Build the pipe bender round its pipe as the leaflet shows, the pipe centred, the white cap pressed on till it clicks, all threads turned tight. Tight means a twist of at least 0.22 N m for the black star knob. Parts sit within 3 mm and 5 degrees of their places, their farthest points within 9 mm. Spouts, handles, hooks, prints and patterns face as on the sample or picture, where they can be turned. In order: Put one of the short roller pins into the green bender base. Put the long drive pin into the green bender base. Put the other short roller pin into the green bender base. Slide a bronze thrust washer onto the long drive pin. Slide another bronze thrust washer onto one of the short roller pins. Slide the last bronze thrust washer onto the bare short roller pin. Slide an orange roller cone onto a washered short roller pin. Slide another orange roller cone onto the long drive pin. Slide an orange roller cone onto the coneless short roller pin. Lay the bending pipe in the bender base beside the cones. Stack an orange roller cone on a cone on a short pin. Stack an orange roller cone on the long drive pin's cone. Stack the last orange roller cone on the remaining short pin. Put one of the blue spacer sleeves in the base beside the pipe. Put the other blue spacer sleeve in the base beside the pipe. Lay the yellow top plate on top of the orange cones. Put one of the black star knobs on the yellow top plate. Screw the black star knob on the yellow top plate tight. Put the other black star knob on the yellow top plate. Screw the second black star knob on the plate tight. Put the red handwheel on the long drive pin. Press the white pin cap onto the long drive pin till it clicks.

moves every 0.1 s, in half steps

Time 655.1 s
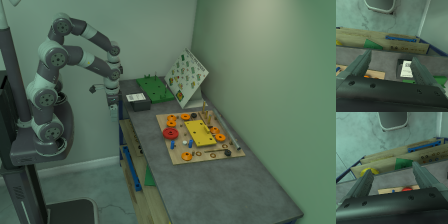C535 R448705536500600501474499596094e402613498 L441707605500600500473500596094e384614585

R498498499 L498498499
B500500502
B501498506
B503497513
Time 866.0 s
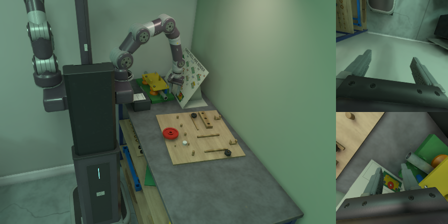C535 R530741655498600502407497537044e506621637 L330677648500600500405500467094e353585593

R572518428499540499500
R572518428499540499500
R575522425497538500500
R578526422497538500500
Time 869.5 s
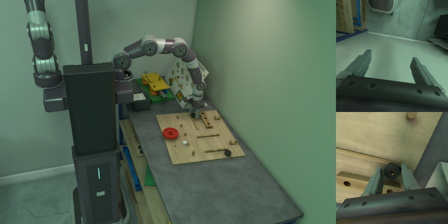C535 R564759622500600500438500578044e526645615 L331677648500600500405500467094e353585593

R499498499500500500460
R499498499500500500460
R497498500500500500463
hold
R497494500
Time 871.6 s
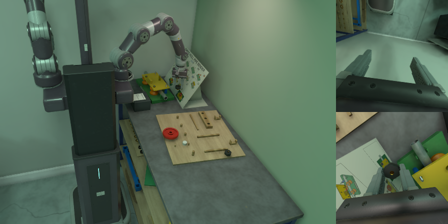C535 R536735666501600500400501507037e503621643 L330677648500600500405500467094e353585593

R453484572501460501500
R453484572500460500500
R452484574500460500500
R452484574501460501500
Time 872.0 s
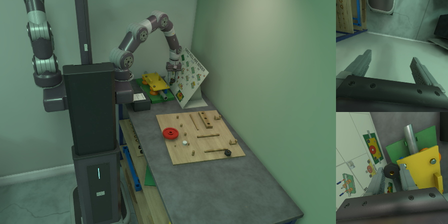C535 R525731684501600499403500475037e495621651 L330677648500600500405500467094e353585593

R452482574501460501500
R451482575501460501500
R449484576501460501500
R451486578503462500500
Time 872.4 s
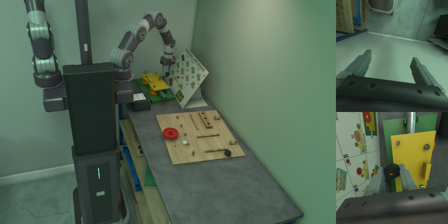C535 R516729698500600499413500451037e488622659 L330677648500600500405500467094e353585593

R449490579501462499500
R446492582500460500500
R445504581501460501500
R449514579501462501500
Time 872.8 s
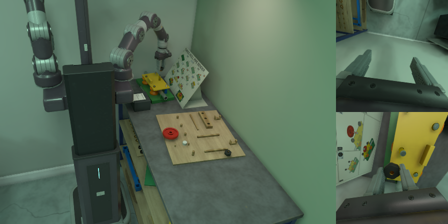C535 R505727715500600499430500428037e481628667 L330677648500600500405500467094e353585593

R459526564503470500500
R472532542503482500500
R486522517503492500500
R496508501
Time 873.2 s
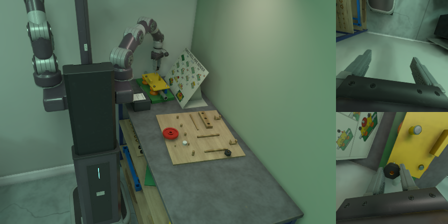C535 R497733727500600500445500417037e477638673 L330677648500600500405500467094e353585592

hold
hold
hold
R499498499
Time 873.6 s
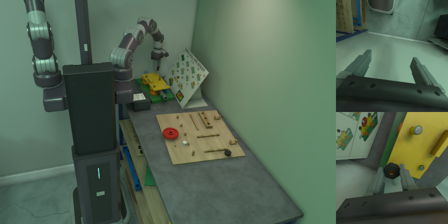C535 R497733727500600500445500416037e478637673 L330677648500600500405500467094e353585592

R499500499
R497504497
R494506497
R493508496
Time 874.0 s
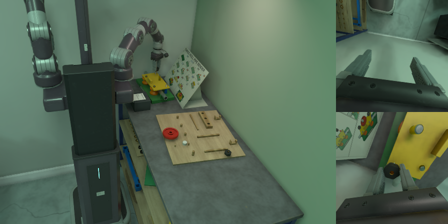C535 R497735727500600500445500417037e477638673 L330677648500600500405500467094e353585592

R493508496
R493508496
R494508497
R497508497
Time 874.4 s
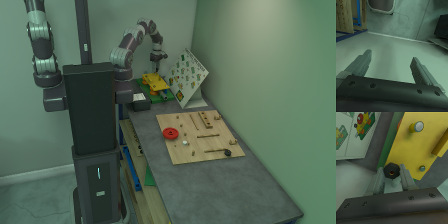C535 R495737727500600500445500417037e477639674 L330677648500600500405500467094e353585592

R497510497
R499512499
R499510499
R499508499
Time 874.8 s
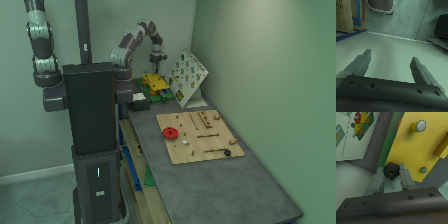C535 R496739727500600500445500417037e477641674 L330677648500600500405500467094e353585593

R499506499
R499508499
hold
R500498500
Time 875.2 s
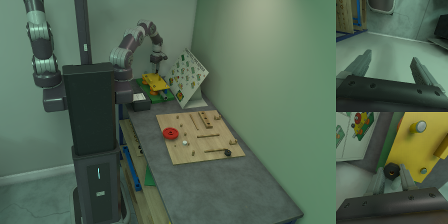C535 R496739727500600500445500417037e477642674 L330677647500600500405500467094e353585593

hold
hold
hold
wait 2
R497498500501544499500
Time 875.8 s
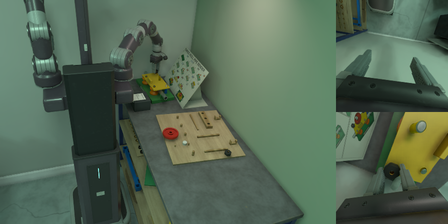C535 R496739727500600500445500417037e477642674 L330677648500600500405500467094e353585593

R497498500501590499500
R497498500501612499500
R497498500501616499500
R497498500501616499500
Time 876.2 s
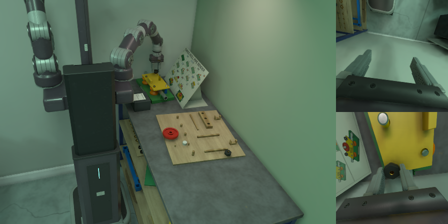C535 R496739727500600500404500472037e477642674 L331677648500600500405500467094e353585593

R497498500501616496500
R496498499501616496500
R496498499501616499500
R496498499501616499500
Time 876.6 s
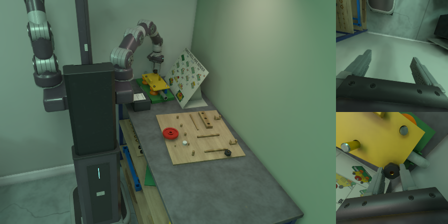C535 R496739727501600500409500542037e477642674 L331677648500600500405500467094e353585593

R496498499501616499500
R496498499501616499500
R494498500501616499500
R494498500501614499500
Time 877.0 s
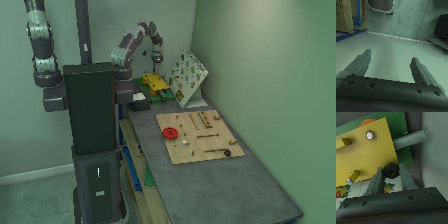C535 R496739727501600500469500595037e477642674 L330677648500600500405500467094e353585593

R494498500501614499500
R494498500501616499500
R494498500501608499500
R496498501503570500500
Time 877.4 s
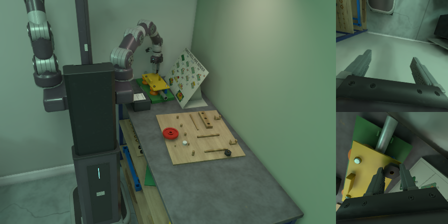C535 R496739726501600499555500584037e477642674 L330677648500600500405500467094e353585593

R494498503503528500500
hold
R494498503503502500500
hold
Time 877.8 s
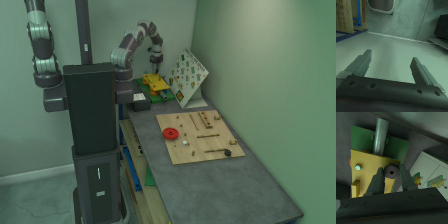C535 R496739726501600499565500576037e477642674 L331677648500600500405500467094e353585593

R499498499500500500500
hold
hold
hold
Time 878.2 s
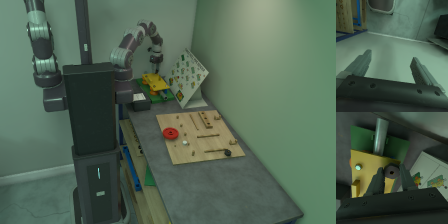C535 R496739726501600499565500576037e477642674 L330677648500600500405500467094e353585593

R500498497
hold
hold
hold
R500498497500500500510
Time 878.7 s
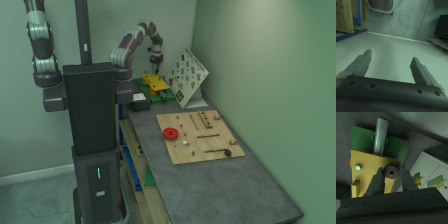C535 R496739726501600499565500576037e477642674 L330677648500600500405500467094e353585592

R500498497500500500509
hold
R497496500503472500500
R493496501503430500500
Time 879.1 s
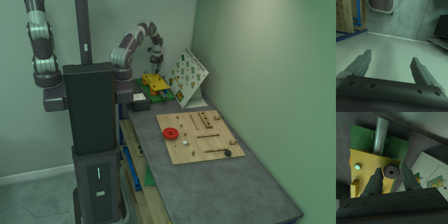C535 R496740726501600500560500580046e477642674 L330677648500600500405500467094e353585592

R494496500500398500500
R496498499499388501500
R499498499499386501500
R500498497499386501500
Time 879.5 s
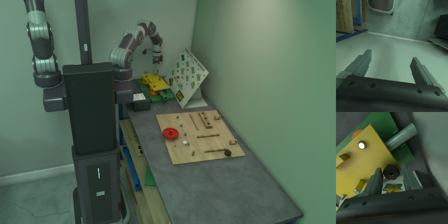C535 R495740727501600500488500599046e477642674 L330677648500600500405500467094e353585592

R500496497500388500500
R499496496500388500500
R497498497499386501500
R497498497499386501500
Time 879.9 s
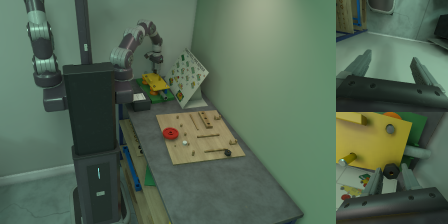C535 R495739727501600500420501560046e477642674 L330677648500600500405500467094e353585592

R500498497500386500500
R500496497500386500500
R500496497499388501500
R499496499499386501500
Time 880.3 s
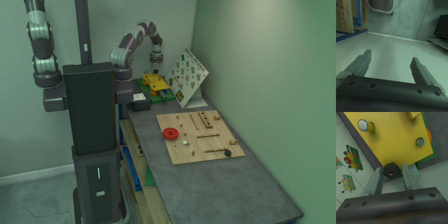C535 R496739727501600500402501482046e477642674 L330677648500600500405500467094e353585592

R499498499500388500500
R497498497500388500500
R499498496500388500500
R500498497500388500500
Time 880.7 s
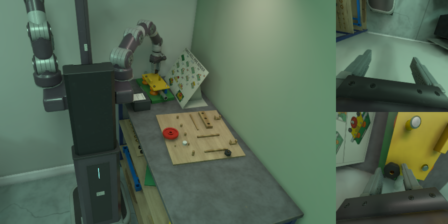C535 R495740727501600500445500417046e477642674 L330677648500600500405500467094e353585592

R500498497500388500500
R499496499499388501500
R497496497499386501500
R497498497500388500500
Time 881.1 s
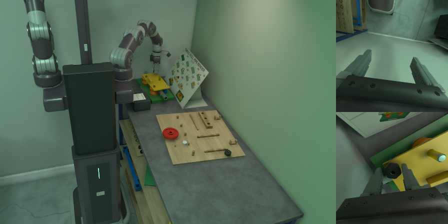C535 R495739727500600500522500403046e477642674 L330677648500600500405500467094e353585592

R500498497500388500500
R500496497500388500500
R500496497500414500500
R497498497500458500500
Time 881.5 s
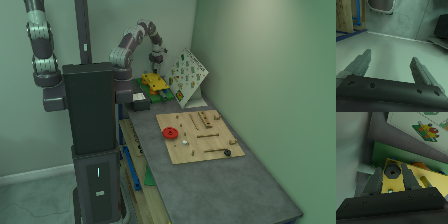C535 R496739727501600500579499439046e477642674 L330677648500600500405500467094e353585592

hold
R500498497500500500460
R500496497500502500460
R497496500501502501464
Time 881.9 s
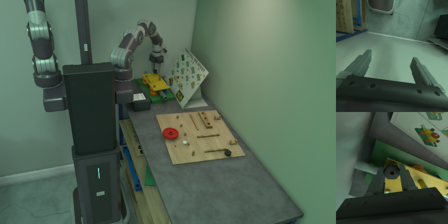C535 R496740727501600500585499447036e477642674 L330677648500600500405500467094e353585592

hold
hold
R497496500503528500500
R497496500503572500500
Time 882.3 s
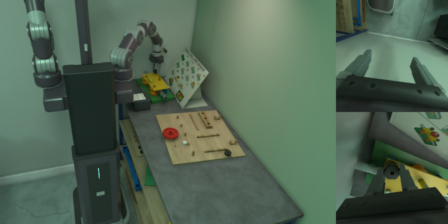C535 R496740727501600500581499442036e477642674 L330677648500600500405500467094e353585593

R497496500503602500500
R497496500503612500500
R497496500501614499500
R497496500503614497500
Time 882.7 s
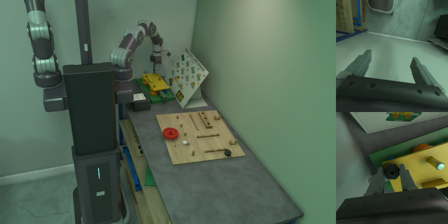C535 R496740726500600499519499402036e477642674 L330677648500600500405500467094e353585593

R497496500503614497500
R496496501503616497500
R496496501504616499500
R496496501504614499500
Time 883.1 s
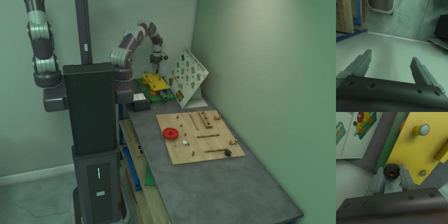C535 R496740726501600499442500418036e477642674 L331677648500600500405500467094e353585593

R496496501503616497500
R496496501503614497500
R496496501503614497500
R497496500503614497500
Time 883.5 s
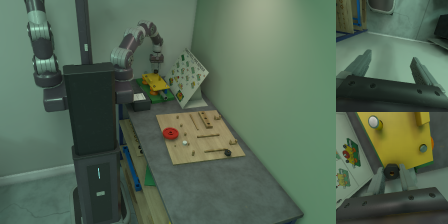C535 R496740726500600499403500476036e477642674 L330677648500600500405500467094e353585593

R497496500501614496500
R497496500501616496500
R497496500501614496500
R497496500501616496500
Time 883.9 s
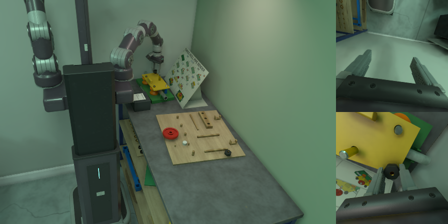C535 R496740726500600500422500562036e477642674 L330677648500600500405500467094e353585593

R497496500500614497500
R497496500500614497500
R497496500500616497500
R497496500500614497500
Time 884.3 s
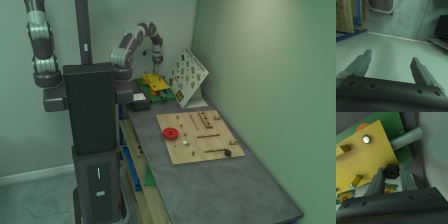C535 R496740726500600500491500600036e477642674 L330677648500600500405500467094e353585593

R497496500501614499500
R497494500501616499500
R497494500501586499500
R497494500501542499500
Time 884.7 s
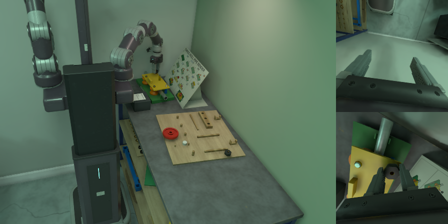C535 R496740726500600500561500579036e477642674 L330677648500600500405500467094e353585593

hold
hold
R497496497500500500500
hold
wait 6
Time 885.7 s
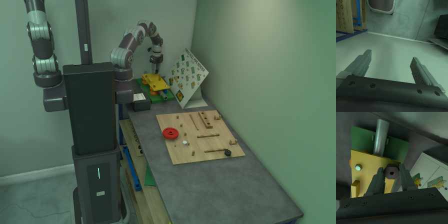C535 R496740726500600500564500577036e477642674 L330677648500600500405500467094e353585592

R499496496500500500510
hold
hold
R499498499501470499500
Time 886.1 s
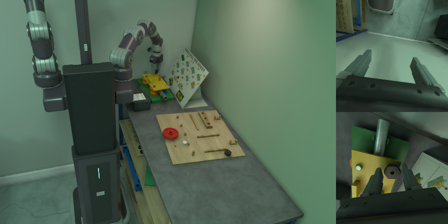C535 R496740726500600500564500577046e477642674 L330677648500600500405500467094e353585592

R499498501501426499500
R497496500500398500500
R499496499499388501500
R499496499499386501500
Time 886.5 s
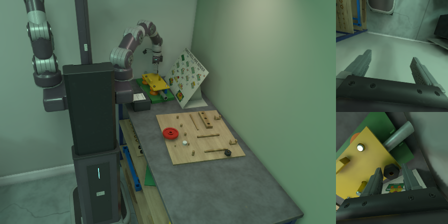C535 R495740727501600500496500600046e477642674 L330677648500600500405500467094e353585592

R500498497500386500500
R497496497500388500500
R499496496500388500500
R499498496499388501500
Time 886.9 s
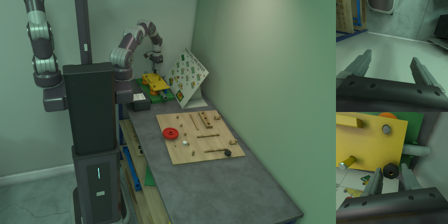C535 R495739727501600501432500573046e477642674 L330677648500600500405500467094e353585592

R500498497499388501500
R499498499499388501500
R499496499500388500500
R497498497500386500500
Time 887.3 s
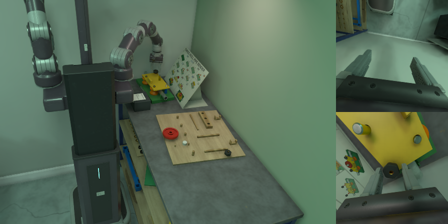C535 R495739727500600500400500492046e477642674 L330677648500600500405500467094e353585592

R499496496500386500500
R500498497500388500500
R500498497500388500500
R499498499500388500500
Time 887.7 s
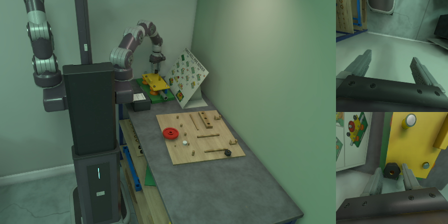C535 R496740727501600500438501422046e477642674 L330677648500600500405500467094e353585592

R499496499500388500500
R499496499500388500500
R499498496499388501500
R499498496499388501500
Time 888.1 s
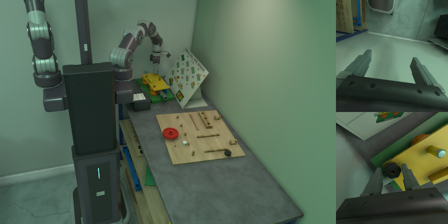C535 R495740727500600500513500401046e477642674 L330677648500600500405500467094e353585592

R500498497500390500500
R499496499500388500500
R497496497500390500500
R499496499500418500500
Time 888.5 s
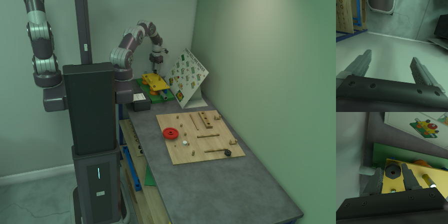C535 R495739727501600500574499433046e477642674 L330677648500600500405500467094e353585592

R500498497500462500500
hold
R499498496500500500460
R497496497500502500460
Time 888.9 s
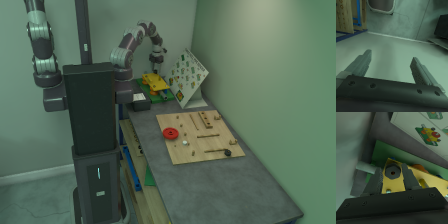C535 R496740727501600500584499446037e477642674 L330677648500600500405500467094e353585592

R499496499500500500460
R496496499500500500490
R496496499503502500490
R496496499503534500490
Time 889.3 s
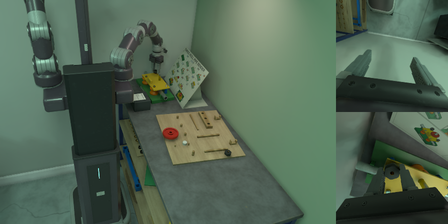C535 R496740727501600500583499444037e477642674 L330677648500600500405500467094e353585593

R496496499501576499500
R496496499500604500500
R496496499501614499500
R496496499501616499500
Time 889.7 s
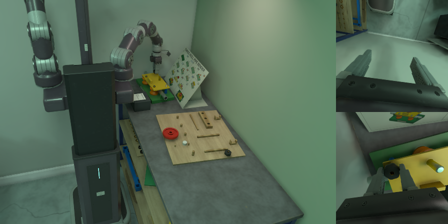C535 R496740726501600500525500403037e477642674 L330677648500600500405500467094e353585593

R494496500501616499500
R494496500501614499500
R496496501501614499500
R496496501503614500500
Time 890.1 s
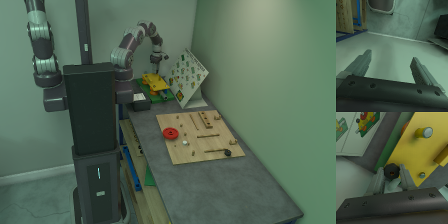C535 R496740726501600499448500415037e477642674 L330677648500600500405500467094e353585593

R496496501503616500500
R496496501503616500500
R496496501504616499500
R496496501503614497500
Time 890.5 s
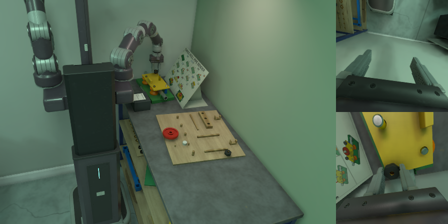C535 R496740726501600499402501480037e477643674 L330677648500600500405500467094e353585593

R496496501503616497500
R496494501503614497500
R496494501503614497500
R496494501503614497500
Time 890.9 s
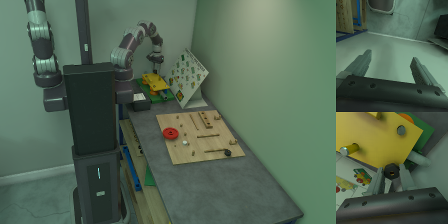C535 R496740726500600499412501548036e477643674 L331677648500600500405500467094e353585593

R496494501503614497500
R497494500503614497500
R497494500501616499500
R497494500501614499500
